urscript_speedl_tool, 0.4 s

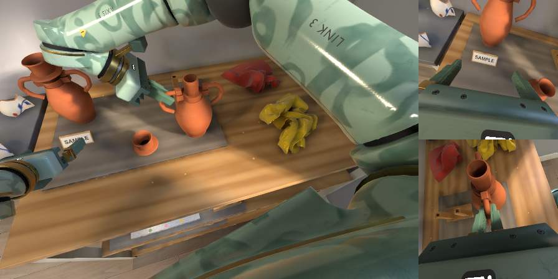R -106 320 339, 63 75 18, 29 -1 -96, 11. L -384 382 223, -23 57 79, 96 0 28, 110. Base. Camera 491, 0 84 55, 100 0 0

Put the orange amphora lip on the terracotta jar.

speedl(in_tool([0.001, 0.001, -0.001, 0.00, 0.01, 0.00]), a=5) # right
rq_move(177) # right
speedl(in_tool([0.000, 0.000, 0.000, 0.00, 0.00, 0.00]), a=5) # left
rq_move(1) # left
set_base([0.000, 0.000, 0.000])
